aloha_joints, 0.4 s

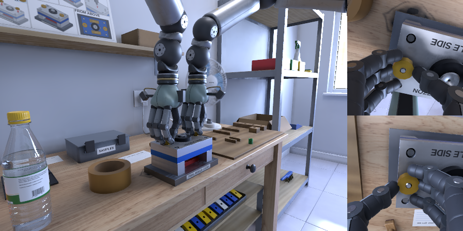R joints 112 8 -126 97 -52 18 80, 514 -15 872, -1 5 -100, -16 99 5, 23, tips 0 -17 144, 23 12 145, 0 24 147, -23 12 145. L joints 110 20 -122 102 -64 13 -92, 511 117 871, -1 5 -100, 15 -99 -5, 23, tips 0 18 144, 23 -12 144, 0 -22 147, -23 -12 144. Torso joints 695. Base. Camera 116 492 1017, 69 -70 -15, -71 -70 -2
[1.912, 0.353, -2.138, 1.787, -1.121, 0.219, -1.601, 0.18, 0.000, 0.018, 0.144, 0.023, -0.012, 0.144, 0.000, -0.022, 0.147, -0.023, -0.012, 0.144, 1.959, 0.136, -2.201, 1.697, -0.901, 0.317, 1.393, 0.18, 0.000, -0.017, 0.144, 0.023, 0.012, 0.145, 0.000, 0.024, 0.147, -0.023, 0.012, 0.145, 0.695, 0.000, 0.000, 0.000]

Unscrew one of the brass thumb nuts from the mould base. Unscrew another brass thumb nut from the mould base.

[1.834, 0.403, -2.032, 1.730, -1.214, 0.225, -0.776, 0.06, 0.000, -0.005, 0.134, 0.023, -0.005, 0.142, 0.000, 0.001, 0.139, -0.023, -0.005, 0.142, 2.045, 0.031, -2.351, 1.654, -0.743, 0.462, 0.536, 0.06, 0.000, 0.003, 0.135, 0.023, 0.003, 0.141, 0.000, -0.002, 0.139, -0.023, 0.004, 0.142, 0.694, 0.000, 0.000, 0.000]
